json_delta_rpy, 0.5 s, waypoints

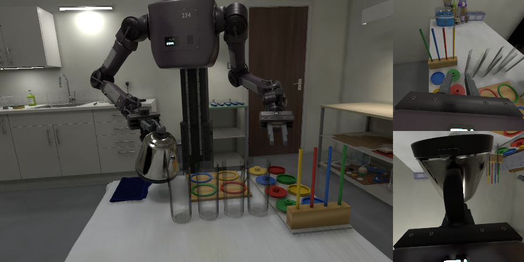R 416 -29 244, 73 67 -12, -67 74 0, 18. L 355 375 188, 84 1 -55, 1 -100 0, 30. Base. Camera 1125 280 395, -95 -22 -22, -21 98 -4

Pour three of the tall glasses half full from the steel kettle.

{"right": {"position": {"x": 5.0, "y": 5.9, "z": 16.3}, "rotation": {"roll": -2.5, "pitch": 2.6, "yaw": 0.3}, "grip": 0.00}, "left": {"position": {"x": -0.5, "y": -0.2, "z": 0.3}}, "base": {"forward": -0.1, "left": 0.1, "turn_left": 0.0}}
